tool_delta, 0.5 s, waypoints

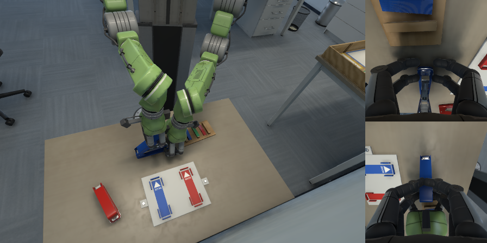R -42 573 330, -2 100 -1, -38 0 93, 0, tips 19 -8 142, 18 2 139, -18 18 145, -18 -19 146. L 12 664 350, -21 97 -9, 38 -1 -93, 23, tips 18 20 130, 18 -19 130, -18 -20 131, -18 20 131. Base. Camera 669, 9 81 58, 99 -11 0

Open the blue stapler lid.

R530500476500496500515t500493502i500509504m500492497r500510496 L502498504500501500501t500500500i500500500m500497502r500501502 B500500500
